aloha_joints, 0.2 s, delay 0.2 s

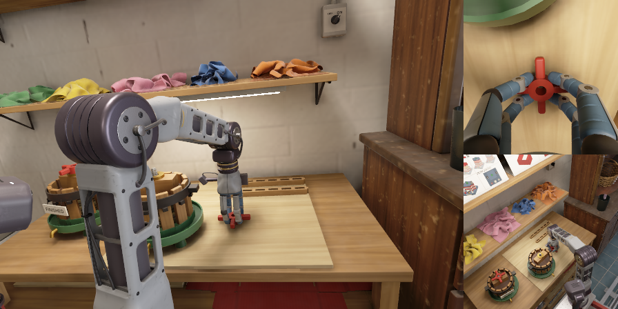R joints 18 -1 113 0 68 -17, 658 -120 32, 0 0 -100, 100 -1 0, 21, tips 18 -18 147, 18 19 147, -18 19 147, -18 -18 147. Torso joints 14. Base. Camera -54 -240 458, 94 14 -31, 11 -99 -11
[0.305, -0.010, 1.971, -0.001, 1.178, -0.294, 0.17, 0.018, -0.018, 0.147, 0.018, 0.019, 0.147, -0.018, 0.019, 0.147, -0.018, -0.018, 0.147, 0.014, 0.000, 0.000, 0.000]

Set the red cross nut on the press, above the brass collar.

[0.306, -0.017, 1.950, -0.001, 1.206, -0.294, 0.01, 0.018, 0.000, 0.138, 0.018, -0.008, 0.133, -0.018, -0.007, 0.134, -0.018, 0.008, 0.133, 0.014, 0.000, 0.000, 0.000]
